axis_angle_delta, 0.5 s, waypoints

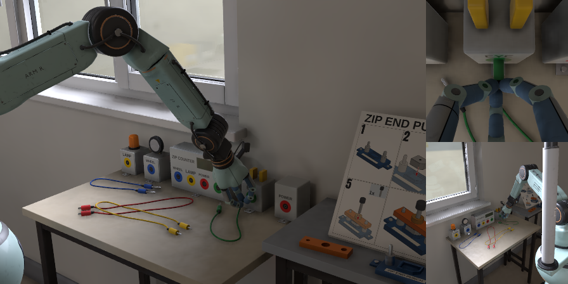R 650 -159 47, 49 4 -87, -36 -90 -24, 3, tips 0 -6 145, 8 8 147, -11 5 148. Base. Camera -389 -1087 653, 68 67 -30, 70 -72 -3

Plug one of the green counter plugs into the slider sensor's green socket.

position: -0.2 0.0 0.0; rotation: -0.57 -0.79 -0.24 0.7; gripper: 3.0; thumb: 0.0 -1.6 0.2; index: 1.3 0.4 -0.1; middle: -0.9 0.7 -0.2
base: 0.0 0.0 0.0
